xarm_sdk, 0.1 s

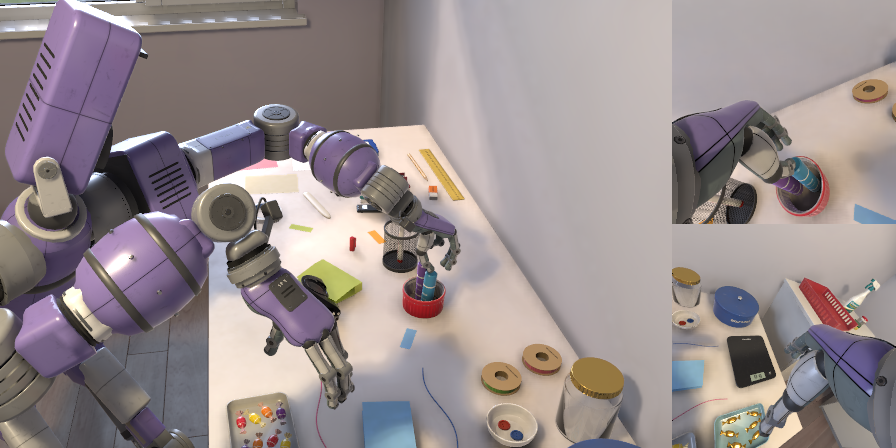R 601 11 314, 0 0 -100, 100 0 0, 96, tips 15 -12 123, 21 106 124, 4 106 125, -13 107 122. L 509 551 112, 8 0 -100, -50 -86 -4, 21, tips 16 -33 122, 24 -69 125, 7 -69 125, -10 -40 66. Camera 988 -462 913, -49 68 -54, 81 59 0
right.set_servo_cartesian([601.4, 11.1, 313.7, 179.8, -0.1, 90.1])
right.set_gripper_position(850)
right.move_thumb(14.9, -12.0, 123.1)
right.move_index(21.1, 105.6, 124.2)
right.move_middle(3.9, 106.3, 125.3)
right.move_ring(-12.6, 106.7, 121.6)
left.set_servo_cartesian([508.7, 550.7, 112.2, -177.6, -3.8, -30.4])
left.set_gripper_position(188)
left.move_thumb(16.3, -32.5, 122.0)
left.move_index(23.7, -68.9, 125.4)
left.move_middle(6.5, -68.6, 124.9)
left.move_ring(-9.9, -40.4, 66.0)

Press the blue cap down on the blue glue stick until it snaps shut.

right.set_servo_cartesian([603.5, 13.6, 312.6, 180.0, 0.0, 90.0])
left.set_servo_cartesian([507.5, 553.9, 99.2, -177.5, -2.5, -30.0])
left.set_gripper_position(311)
left.move_thumb(13.3, -17.5, 126.0)
left.move_index(23.7, -68.8, 125.3)
left.move_middle(6.5, -68.3, 124.9)
left.move_ring(-9.9, -39.9, 65.5)
